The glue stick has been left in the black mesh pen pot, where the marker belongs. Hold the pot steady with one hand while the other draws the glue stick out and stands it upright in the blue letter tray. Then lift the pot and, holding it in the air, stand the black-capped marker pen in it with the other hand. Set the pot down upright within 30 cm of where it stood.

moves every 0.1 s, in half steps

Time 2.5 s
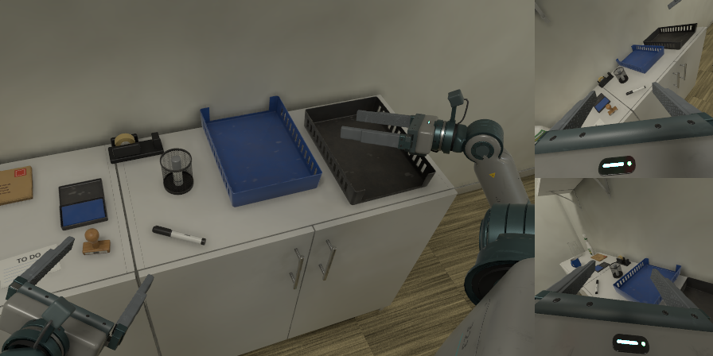C549 R558667434410522537543536583128e664711368 L449667343516543589591528470128e466697228

R502498497 L501498498
R502502497 L502502497
R502512497e499516502 L502514497e500516500
R500528497e498532503 L502530497e500532500
R500546497e497548500 L500548497e500548500
R500562497e498558493 L500560497e504558498
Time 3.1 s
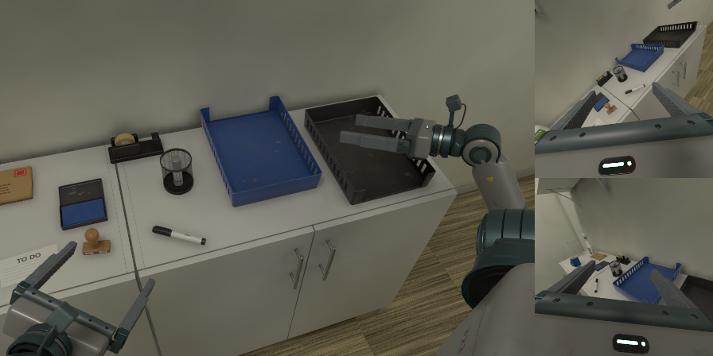C549 R558671434410522537543536583128e664715368 L449671343516543589591528470128e466701228

R501564498e497560490 L501564498e504560498
R502556497e500556497 L502556497e503558500
R502552497e500554500 L502552497e500554500
R502550497e500554503 L501550498e499554502
R501554498e499556502 L501554498e500556500
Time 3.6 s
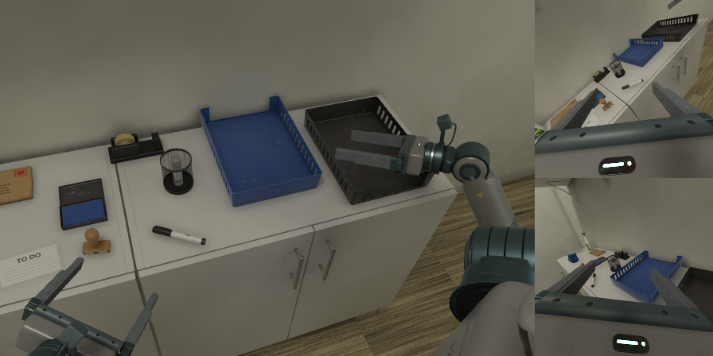C549 R558682434410522537543536583128e664727367 L449683343517543589591528470128e467713228

R501552498e498556503 L500554497e500554500
R501550498e499554504 L500550497e499554502
R500550497e499554504 L501550496e499554502
R500546497e501552508 L502546497e498552503
R500534497e500544513 L501536498e495544504
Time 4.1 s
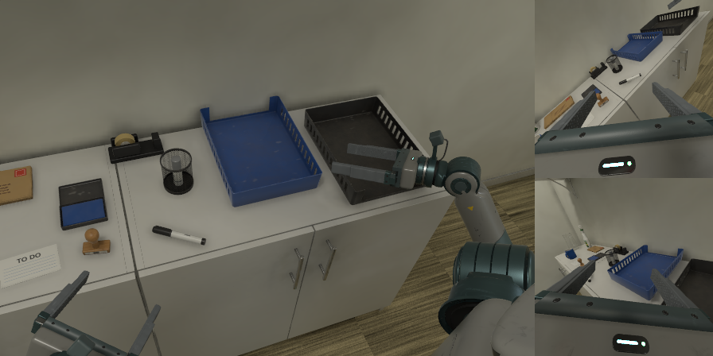C549 R558694434410522537543536583128e663738367 L449694343517543589591528470128e467724228

R502518497e500528513 L501518498e495526504
Re501512508
hold
hold
hold
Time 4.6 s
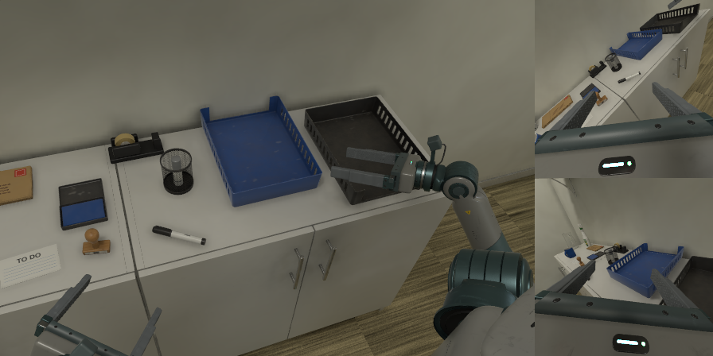C549 R558697434410522537543536583128e664742368 L449697343517543589591528470128e466727228

R496500499500500500497 L503502500
R478500503497496500500 L506506509498494499500
R451500506492490501493 L511510523500490497500
R418500514484482501500 L518518540496482495500
R390502518479476502492 L522526554496476492500
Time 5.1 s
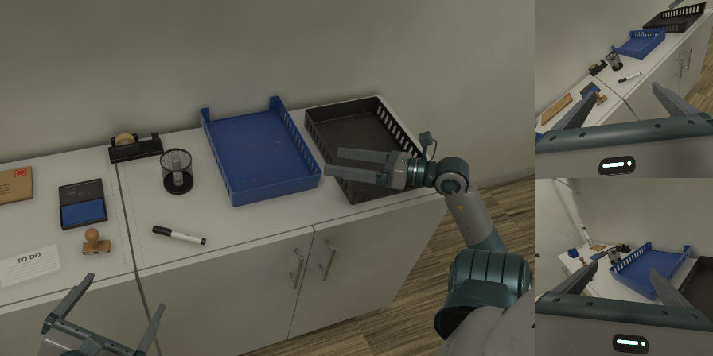C549 R551697435408523532539540583119e661741375 L450699346513543589593526474128e467728230

R372502522477472501500 L526532566496470492500
R365502522478472499492 L530534574496466492497
R361498519481472496500 L531534580496464492500e545534580
R361498519483472493492 L531534585496464492500
R363498518488472489500 L530534587497464490500
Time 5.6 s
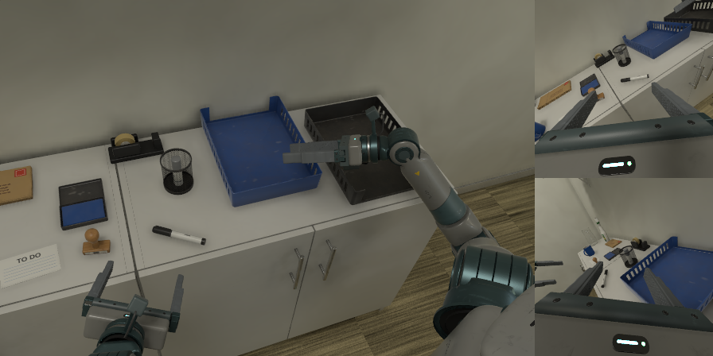C549 R524698440404527509523552582095e646733401 L456706362495546589598520495125e474735243

R363498518491474486491 L528534590499466492500
R367498516496476482500 L526534589499468492500
R372496515500478480490e411390611 L525530588499472494497
R385496514504482478500e421378601 L521526580501476496500
R402496515508486476500 L518522570502482497500
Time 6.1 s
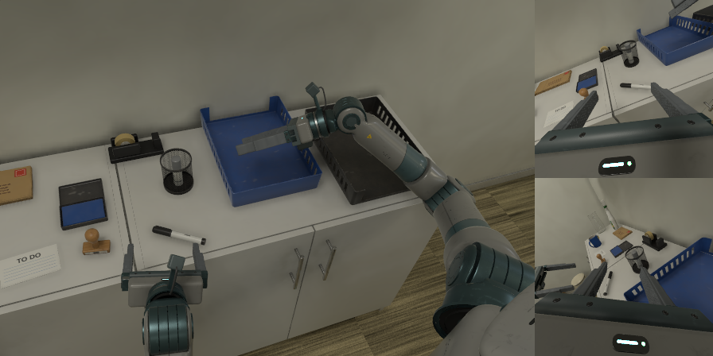C549 R496698444408539492515553584076e628713424 L461713381479548585598514517122e486739262

R415498514509490474491e403428557 L514518562502484497500
R422498512510492473500e372468535 L511516563505486496500
R420498511513494470500e349490520 L511516570505486496500
R420496508515494466492e334492509 L512518578506488495497e488470533
R420496508519496461500e335472508 L512516588508488496500e425428514
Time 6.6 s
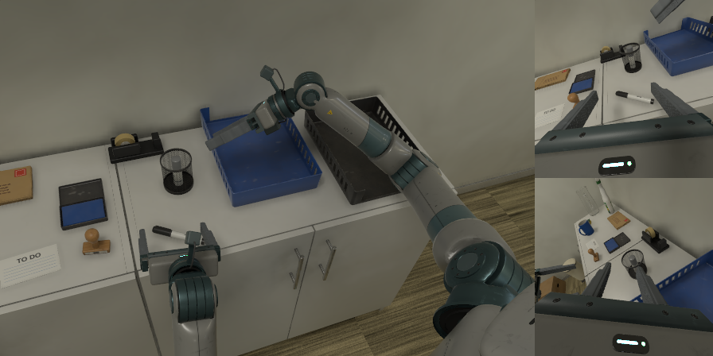C549 R479699447419558489519543588059e603704432 L464718396471546584596510527119e493739273

R426494505520498460494 L507516592510490497500e376384500
R438494504519502461500 L501516586512494497500e379372505
R453494503518504466500 L499512576512498497500e393364513
R462494504517504467494 L497510572511500496500e406350523
R465494504518506466500 L494508562510502497497e431368529
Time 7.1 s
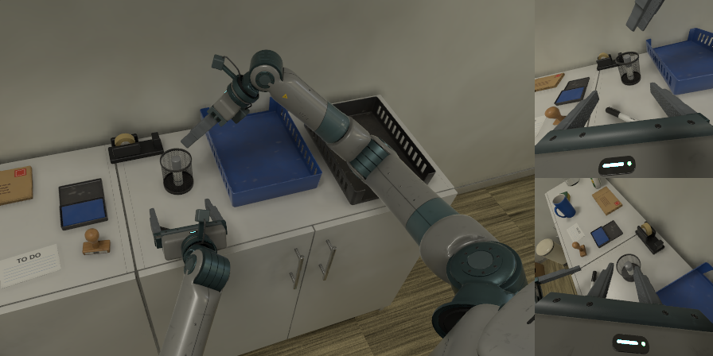C549 R466699449437578498529526592047e577694433 L465721414468540586594506532119e472715275

R465494504518506466500 L491504538e459410522
R474494501515506473500 L494502515
hold
hold
hold
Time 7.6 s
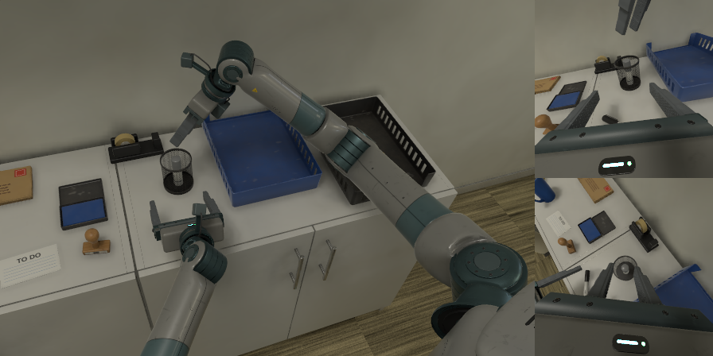C549 R461698449451587506535513593047e564686431 L463722419469539587595505532116e467704277

R502498497
hold
hold
hold
hold
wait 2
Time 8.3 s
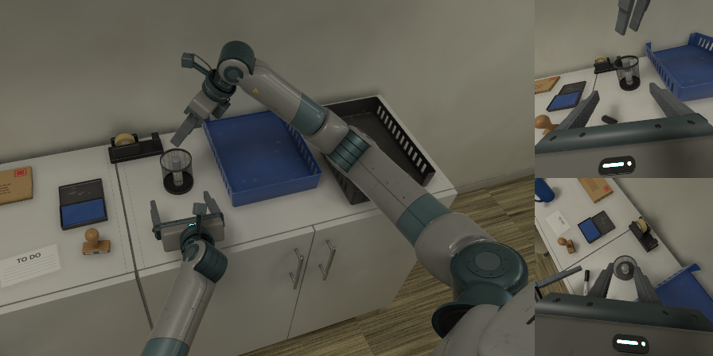C549 R461698449451587507535513593047e564687431 L463722419469539587595505532116e467704278

R502496497 L501496496
R502494497 L502494494
hold
hold
R501496496
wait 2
R498506496501498498493 L498502516501504498500
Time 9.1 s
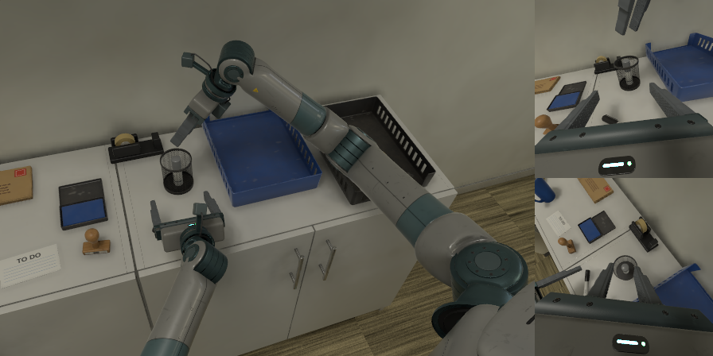C549 R462698449451587507535513593047e564686432 L464721419469539587595505532116e466704277

R494514498502496494492 L496506539502506497500
R490526500504494491500 L492514571504510495500
R487534500507492488500 L490518594505510494494
R484542501508492486500 L484522603505508496500
R483546500508490486500 L482524601505504496492
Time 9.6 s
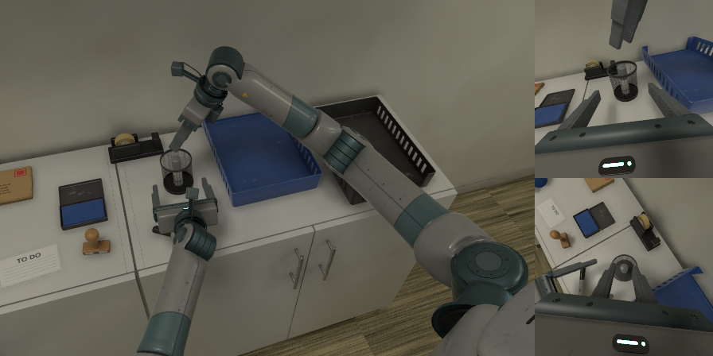C549 R459705450457590507531507595039e561686430 L461725435476538589597501526102e472701288

R483542500508492486500 L479524589506500499500
R486536499508492489497 L478522581507496500496
R488526499507494490497 L480518565
R493520500505496494500 L485514551506494502500
L490508530
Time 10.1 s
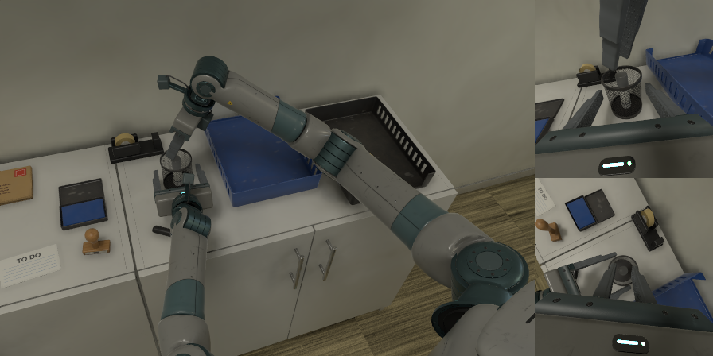C549 R456712450463593509527501596036e556686428 L457730451474534590596500527098e486696304

R500504497
hold
hold
hold
hold
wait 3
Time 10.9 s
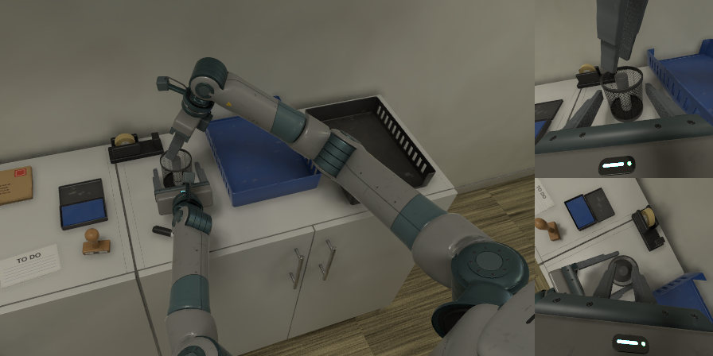C549 R456712450464593510527501596036e556686428 L456730452473534590596500528098e490696308

hold
L503496492
hold
hold
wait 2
L504496495500500500477
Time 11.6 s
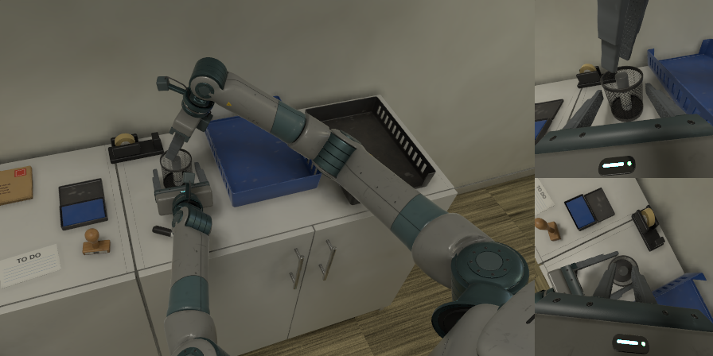C549 R456712450464593510527501596036e556686428 L456730452473534590596500529098e489696307

hold
L504496495
hold
R500506497
R500520497501500498500 L504496495500500500494
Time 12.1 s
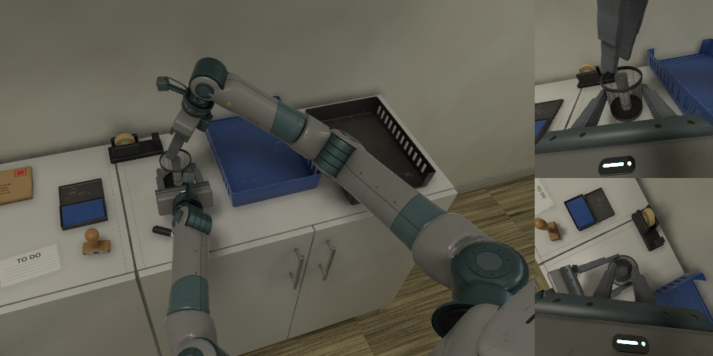C549 R456713450464593510527501596036e556686428 L456730452473534590596500529079e489696307

R498534499
R498542499
R500542497
R500538497
R502530497
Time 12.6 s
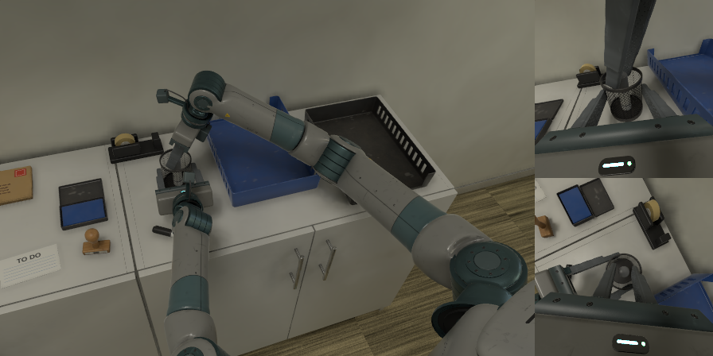C549 R456722450464593510527500596036e557690427 L456730452473534590596500529079e489696307

hold
hold
hold
hold
R501498498500500500482
hold
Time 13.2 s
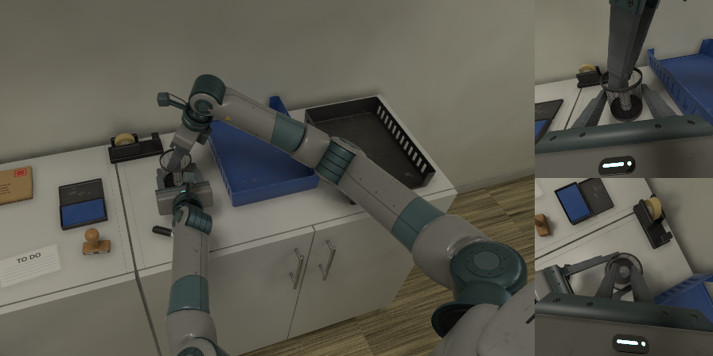C549 R456723450464593510527500596024e557691427 L457730452473534590596500529079e489696307

hold
hold
R501486496
R501464496500500500493
R501434496502500501504
R502406497
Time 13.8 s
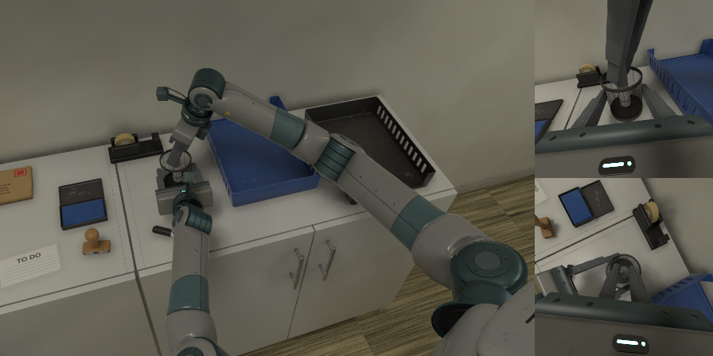C549 R455717450464593510527500596024e557689427 L456730452473534590596500529079e489696307

R502388497
R502378497500500500500
R516382499e473440500
R540392503500504500500e505442514
R572422506500506500500e550460530
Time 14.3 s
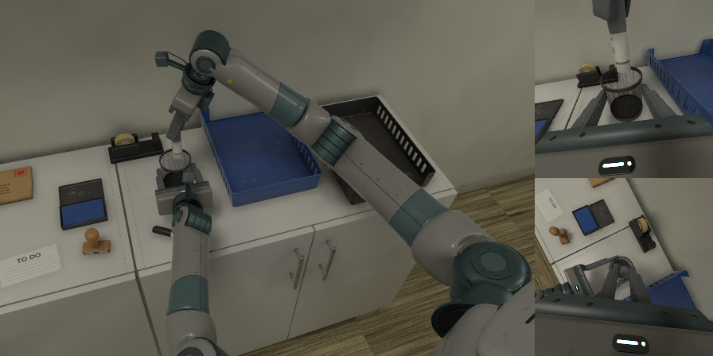C549 R459695451464593511528500596024e553677429 L456730452473534590596500529079e489696307

R603460512500510500500e596472546
R624496514500512500500e622496547
R633516516498512499500e631510542
R634526514498512499500
R632528513498512499500
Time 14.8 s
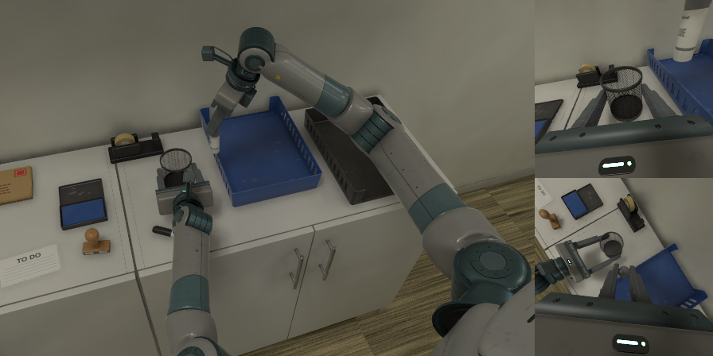C549 R483695454465593514535499594024e577675438 L457730452473534590596500529079e489696307

R623540511498510499500
R610558509498510499500
R584580507
R552598504500504500500
R526596499500502500500
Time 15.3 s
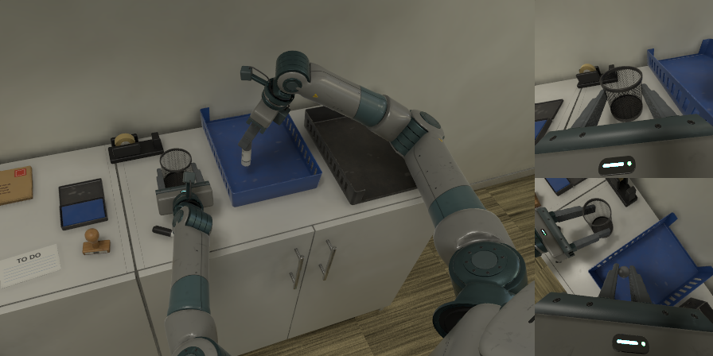C549 R502709456466593515540500591024e601679440 L457730452473534590596500529079e489696307

R510582497
R504554498
hold
R501508498
hold
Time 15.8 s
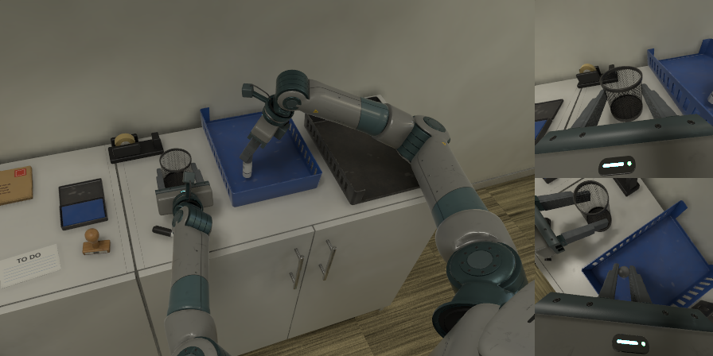C549 R502719456466593515541500591024e606682439 L457730452473534590596500529079e489696307

hold
R501506496
R502516497
R502522497
R501522498
hold
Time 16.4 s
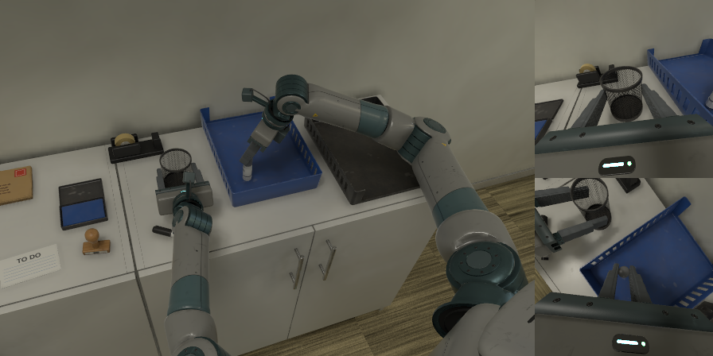C549 R502722456466593515541500591024e607683439 L457730452473534590596500529079e489696307

R500506497
hold
R502498497
hold
hold
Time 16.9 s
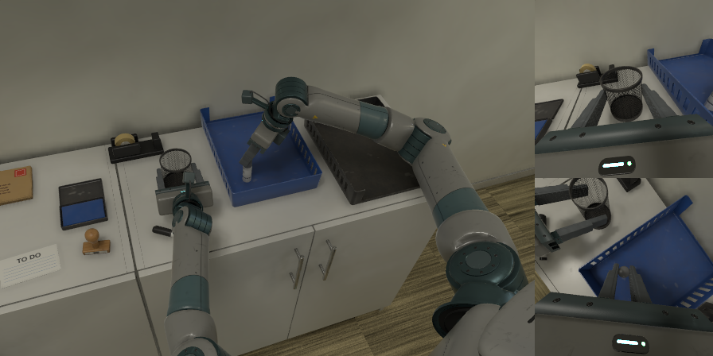C549 R502723456466593515541500591024e607684439 L456730452473534590596500529079e489696307

R501498498500500500527
hold
hold
hold
R501484496
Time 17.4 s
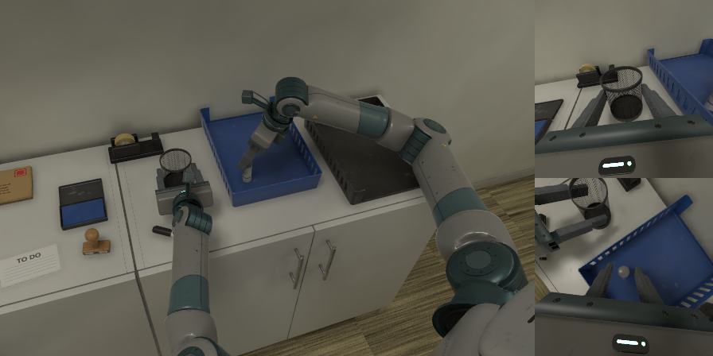C549 R502723457466593515541500591051e607684439 L457730452473534590596500529079e489696307

R504462495
R506432492 L504490495
R507406488502498501500 L504478495
R493414465501494506500 L502462494e487476500
R471452431503488510500 L502450494
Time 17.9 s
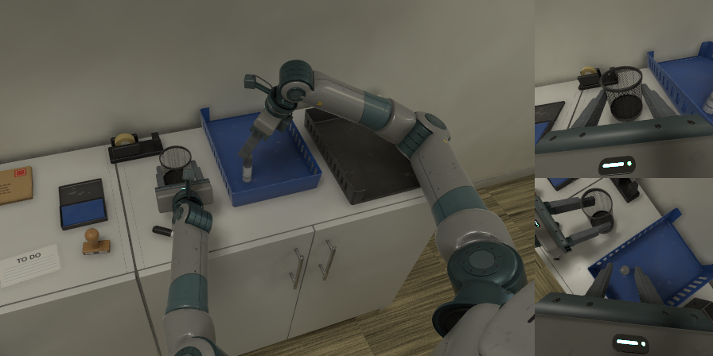C549 R502710454464592515539500592051e605680440 L457727452473534590596500529079e488695307

R453496398503486512500 L498444486500502500500
R442524383505484514500 L493442475500504500500
R441534377503486512500 L484446458500508500500
R443538376503488512500 L477456441503510500500
R443538376503490510500 L469468427500512500500
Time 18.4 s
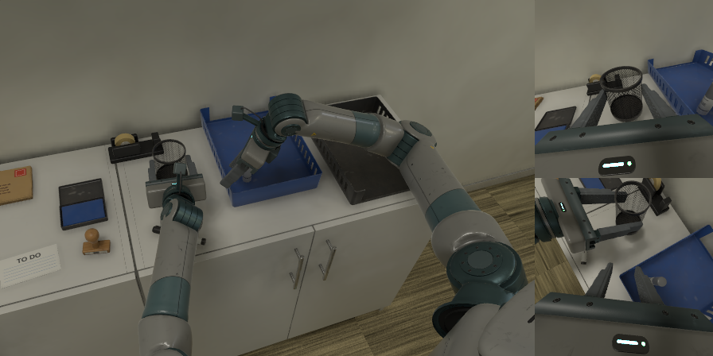C549 R491715431455588514530500595051e599686438 L454717445476534591597500525079e478690300

R443538376503490510500 L467476421501512498500e424482421
R445538380502492507500 L468478422500512500500e429472425
R448538385502492507500 L472484430500512500500e440472433
R456532398501494506500 L478488442e455474447
R463526418501494506500 L485490457500508500500
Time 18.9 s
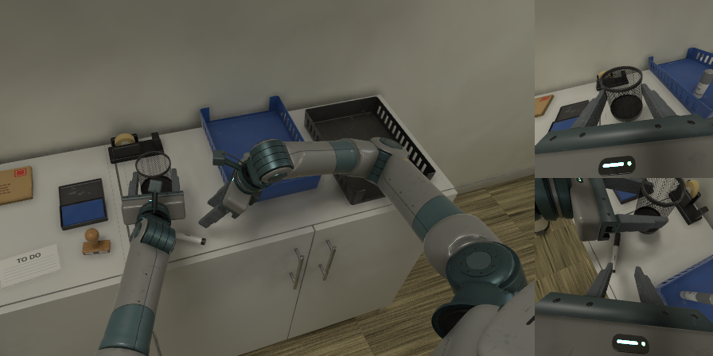C549 R480723408450585513525500597051e585696434 L447714431483534593598500518079e464686284

R476516445 L491492471
hold
R497500488
R501498496 L501496496
hold
hold
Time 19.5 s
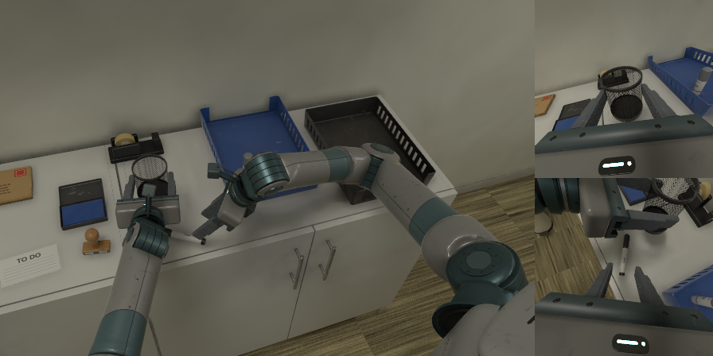C549 R478725403449585512524500597051e581699432 L446713429485534593599500516079e461684281

hold
hold
hold
L503496500
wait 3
L502498497
hold
R500500497
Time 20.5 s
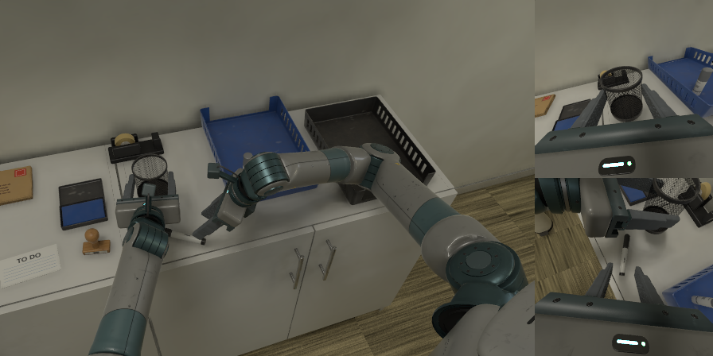C549 R478725403449585512524500597051e581699432 L446713429485534593599500516079e461684281

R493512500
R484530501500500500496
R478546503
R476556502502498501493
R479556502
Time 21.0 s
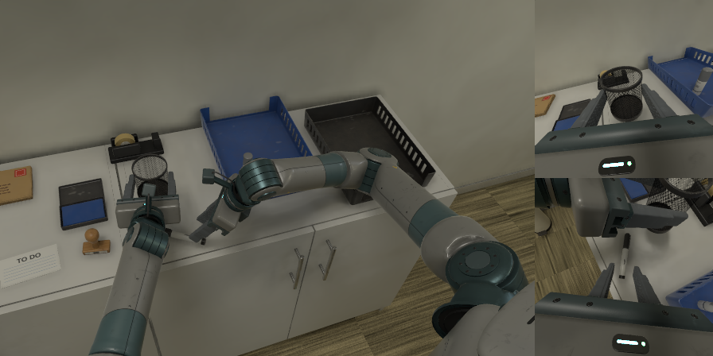C549 R474731403449585512523500597044e580702431 L446713429485534593599500516079e461684281

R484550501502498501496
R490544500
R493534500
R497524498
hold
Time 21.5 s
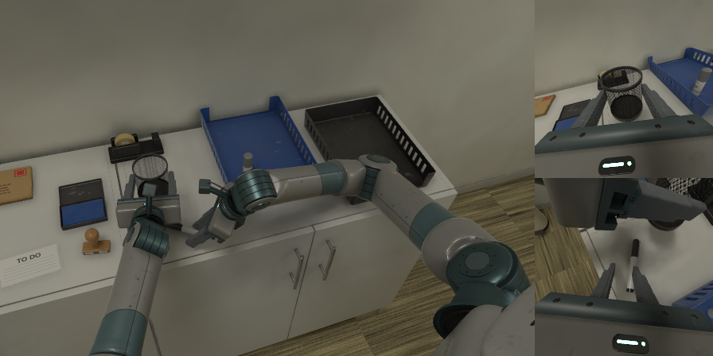C549 R472738404447584513523499597040e581706429 L446713429485534593599500516079e462683281

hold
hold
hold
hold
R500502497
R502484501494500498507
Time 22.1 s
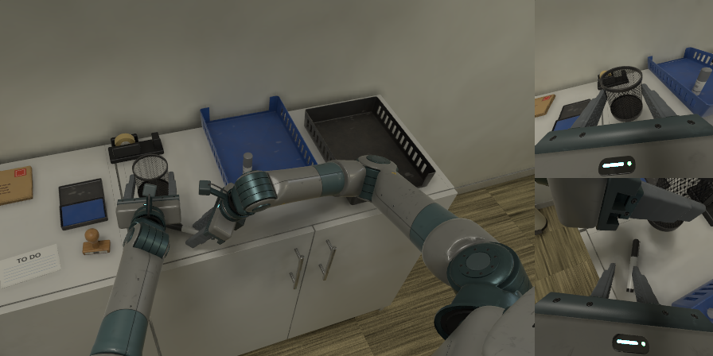C549 R472738404448584514523498597040e580706429 L446713429485534593599500516079e462684282

R516474512496502499500
R533468522
R541486523
R533512517500502500496
R517534507
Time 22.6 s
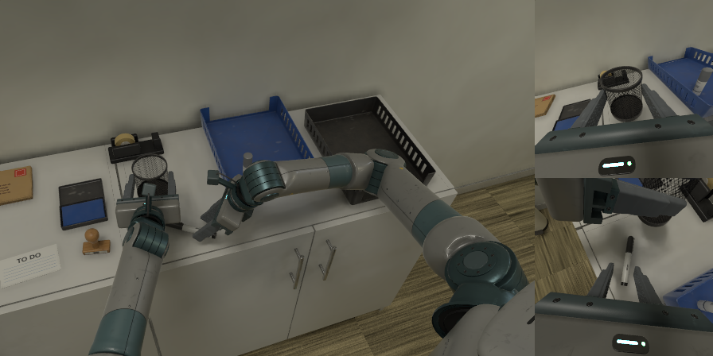C549 R477735408448584513524500597042e586703432 L446713429485534593599500516079e461684281

R504538501
R501528498
hold
hold
hold
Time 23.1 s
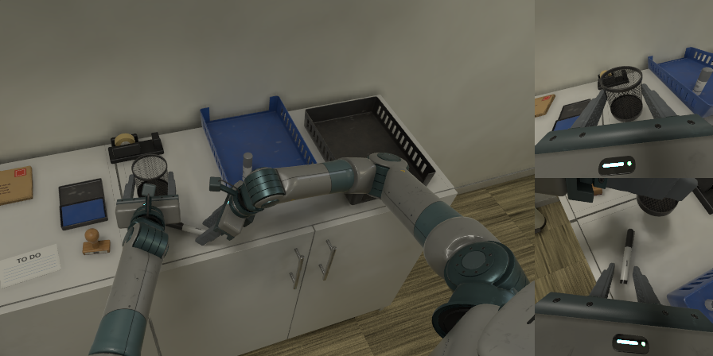C549 R478741408448585513524500597042e588705431 L446713429485534593599500516079e461684281

hold
hold
hold
R501496498500500500470
hold
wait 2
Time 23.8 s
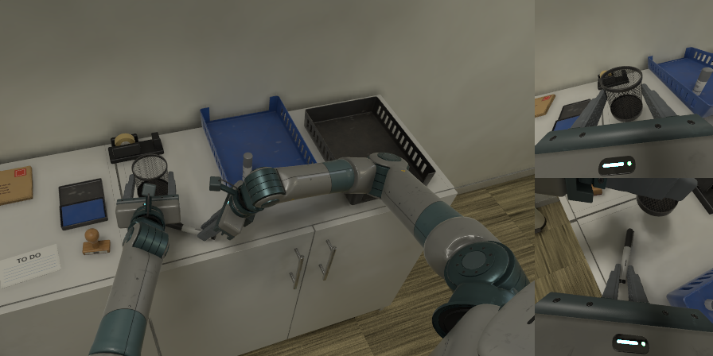C549 R478741408449585513524500597016e588705431 L446713429485534593599500516079e461684281

hold
R500498497500500500495
R501484498
R504462498
R512428501497502500500
R521396505496508499500
R537390515488516496500e501444523
